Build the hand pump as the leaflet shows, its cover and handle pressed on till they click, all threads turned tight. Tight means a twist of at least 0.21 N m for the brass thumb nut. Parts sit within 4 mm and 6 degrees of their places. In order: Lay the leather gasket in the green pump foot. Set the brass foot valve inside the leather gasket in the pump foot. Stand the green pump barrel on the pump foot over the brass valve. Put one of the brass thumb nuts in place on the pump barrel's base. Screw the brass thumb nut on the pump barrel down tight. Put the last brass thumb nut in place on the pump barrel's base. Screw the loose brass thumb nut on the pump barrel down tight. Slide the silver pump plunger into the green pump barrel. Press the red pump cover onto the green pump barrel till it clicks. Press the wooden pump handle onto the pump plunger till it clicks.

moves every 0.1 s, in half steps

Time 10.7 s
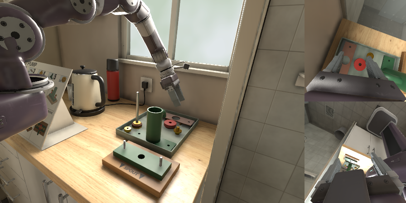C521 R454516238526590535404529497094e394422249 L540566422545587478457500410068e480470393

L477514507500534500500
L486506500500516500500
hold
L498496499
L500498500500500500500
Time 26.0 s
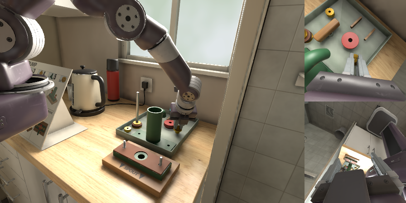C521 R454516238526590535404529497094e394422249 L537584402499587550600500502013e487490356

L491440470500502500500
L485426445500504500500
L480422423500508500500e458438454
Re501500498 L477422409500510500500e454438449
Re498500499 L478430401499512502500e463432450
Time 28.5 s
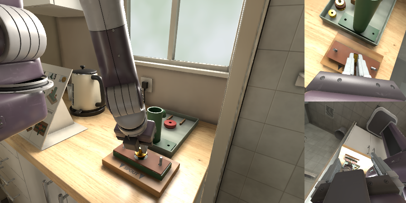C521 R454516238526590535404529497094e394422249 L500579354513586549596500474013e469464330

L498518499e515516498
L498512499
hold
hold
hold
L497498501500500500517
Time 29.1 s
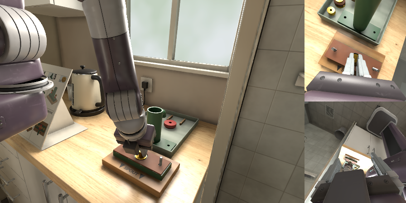C521 R454516238526590535404529497094e394423249 L500581354514586549596500473013e471466329

hold
hold
hold
L498490499
L497474493
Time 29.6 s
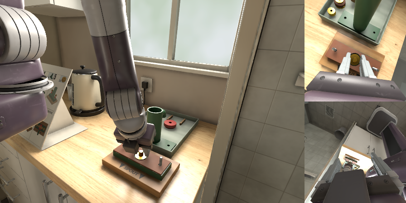C521 R454516238526590535404529497094e394423249 L500580353513586549596500473030e471465329

L501452503500498500511
L511430528500492500500
L518418557500486500533
L523414579500478500500
L525418587500476500503
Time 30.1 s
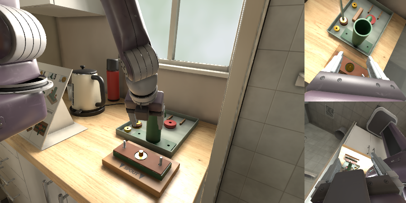C521 R454516238526590535404529497094e394423249 L505560365508587549599499485073e467451336

L527424584502478501500
L522436569502482501500
L515454547502488501500
L506472528503494499500
L502486511
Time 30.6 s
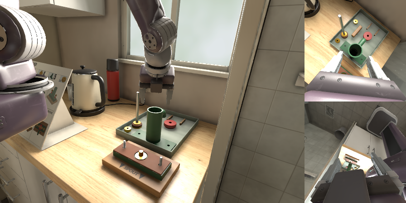C521 R454516238526590535404529497094e394423249 L510548378502587549600500496073e467444343

hold
hold
hold
L497512508
L498526518
L498538525
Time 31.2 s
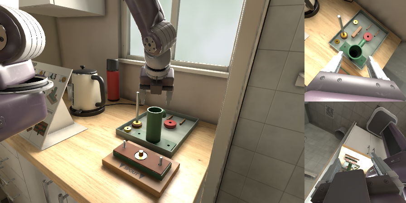C521 R454516238526590535404529497094e394423249 L510551381502587550600500497073e468445344

L499544528500500500500
L499544528
L499540523
L498530515
L496518510
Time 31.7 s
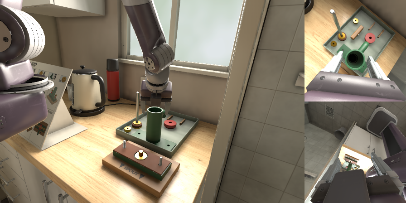C521 R454516238526590535404529497094e394423249 L510562387501587550600500497073e474453349

hold
L497500501
hold
hold
L500498500500500500460
L498498499500500500460
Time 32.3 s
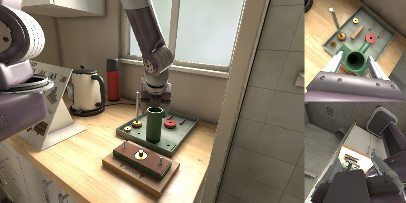C521 R454516238526590535404529497094e394423249 L510563388502587550600500497073e474454349

L497498501500500500460
L497498501500500500490
L497496501500500500490
L496480500500500500490
L497458498
L498424489
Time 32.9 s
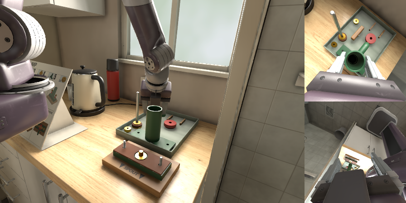C521 R454516238526590535404528497094e394423249 L510562388501587549600501497057e473452349

L495396475502504497500
L495402471502522497500
L499426476502542497500
Re500498500 L502452485503558499500e455462493
Re498498499 L506466487503570499500e466462502
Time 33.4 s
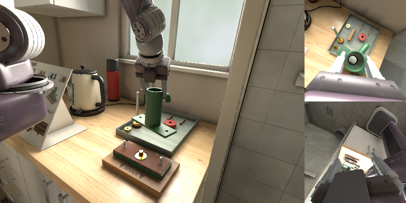C521 R454516238526590535404529497094e394422249 L509543382513587548597500474057e459437344

L504476486500574500500e465470503
L502480482500574500500e458484502
L498480480503572499500e458492502
L495482478503572499500
L495484478503572499500
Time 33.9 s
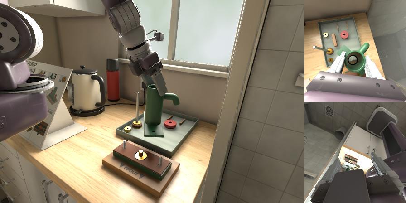C521 R454516238526590535404529497094e394422249 L511539377543587525550499414057e448433346

L494488480503572499500
Re502500501 L494490480503572499500e503498521
Re502500501 L496492481501574498500e523488534
Re500500500 L496494481501574498500e531492541
L494496480501572498500e527502539
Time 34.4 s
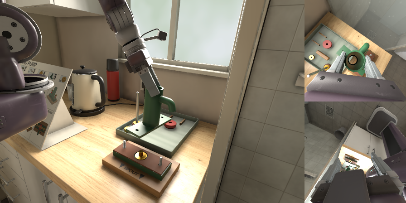C521 R454516238526590535404529497094e394422249 L510538372549587494488499401057e450432353

L492496479501572498500
L490496479501572498500
L487498480501572498500
L489500481501572498500
L487500482501572498500
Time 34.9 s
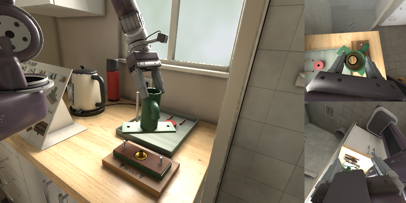C521 R454516238526590535404529497094e394422249 L508540366530587461422499438057e458435361

L487502482499572497500
L487502482499572497500
L487502482498566499500
L488502485500550500500
L490500489499534497500
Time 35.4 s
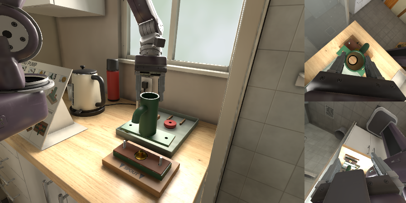C521 R454516238526590535404529497094e394422249 L505542362503587450400499493057e468440364

L493496493498518499500
hold
hold
L497490501
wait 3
L494490498
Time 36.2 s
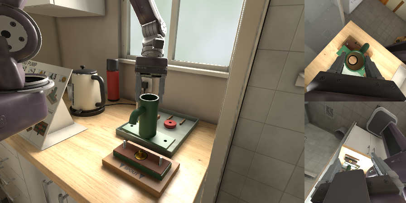C521 R454516238526590535404529497094e394422249 L505543361498587450400500504057e469441364

hold
hold
hold
L491492485498498499500
L487492468496496500500
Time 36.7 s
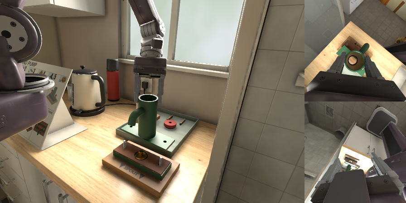C521 R454516238526590535404529497094e394422249 L504543359499586449400501503057e468440363

L481492452493496500500
L480492447493496500500
L484498459
L490502479497500501500
L494500494
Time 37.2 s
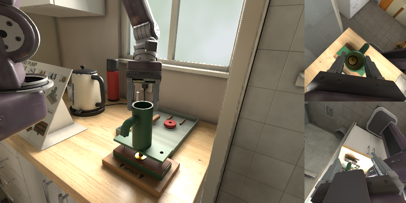C521 R454516238526590535404529497094e394422249 L501545349501584446400501500057e467439360

hold
hold
hold
L494494498498498499500
L492500497
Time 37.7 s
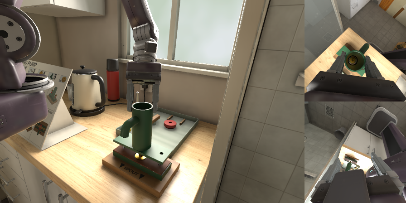C521 R454516238526590535404529497094e394422249 L500546349501584446400501500057e467439360

L494506498
L497508501
hold
hold
hold
hold
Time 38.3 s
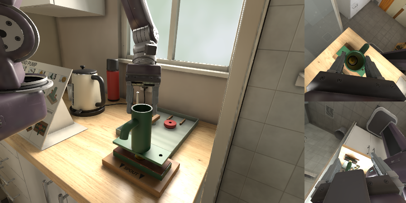C521 R454516238526590535404529497094e394422249 L500547348501584445400501499057e468440361

L497486501
L497472505
L504464524
L512470541
L515482547
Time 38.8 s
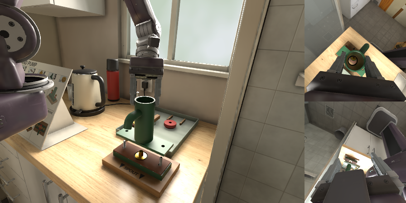C521 R454516238526590535404529497094e394422249 L502542354501584446400501500057e467439362

L515490543
L508494524
L500492507500500500500
hold
hold
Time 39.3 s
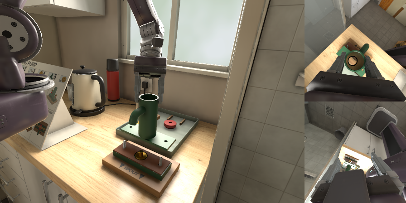C521 R454516238526590535404529497094e394422249 L504542359501584446400501500057e468440364

L491492487
L488494474497500501500
L481496459494500501500
L480496454493498503500
L482500465
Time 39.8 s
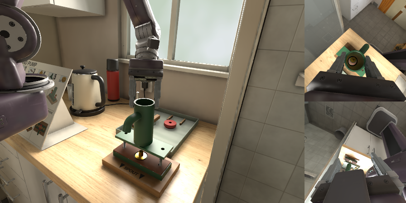C521 R454516238526590535404529497094e394422249 L502543351501583444400500499057e467439361

L489502481497500501500
hold
hold
L496492502
hold
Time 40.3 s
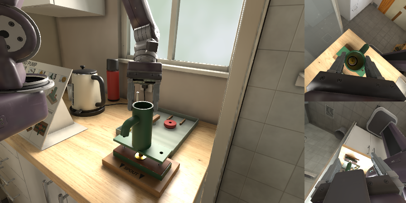C521 R454516238526590535404529497094e394422249 L501545349501582443400500499057e468440361

hold
L497496498
L497500498
L497506498
L497506501
